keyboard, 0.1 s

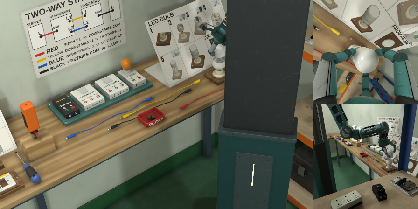R 200 1095 1797, -11 88 46, 74 -24 63, 54, tips 0 -36 152, 30 17 151, -31 18 152. Base. Camera 1240, -4 61 79, 100 6 0

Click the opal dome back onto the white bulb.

> f5 x15
